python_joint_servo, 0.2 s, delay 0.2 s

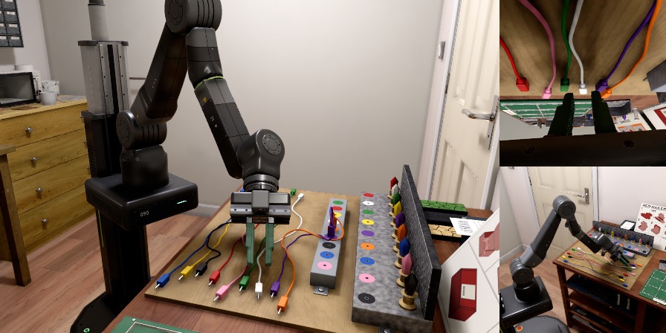R joints 1 50 94 -92 31 -54, 698 -124 49, 51 -53 -68, 72 70 0, 21. Torso joints 391. Camera 1119 -547 407, -69 66 -30, 69 73 0
arm.servo_j([0.017, 0.876, 1.634, -1.598, 0.543, -0.942])
arm.gripper.move(0.021)
torso.move(0.391)

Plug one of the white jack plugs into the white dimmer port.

arm.servo_j([0.008, 0.927, 1.599, -1.664, 0.641, -0.833])
